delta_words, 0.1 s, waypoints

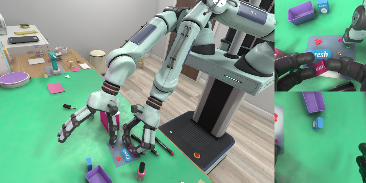R -130 449 369, -33 85 -42, -82 -48 -32, 152, tips 0 -94 175, 15 90 178, -15 90 178. L 16 499 371, -41 77 -50, -57 21 79, 18, tips 0 21 159, 15 -19 160, -15 -19 160. Camera 515, 5 55 84, 100 -8 0

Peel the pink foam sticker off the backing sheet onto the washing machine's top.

R left 2 down 9 tipleft 2t500500501i500500500m500500500 L left 5 down 1 away 2 tipnear 2 cw 2 close 4t500496499i500501500m500501500
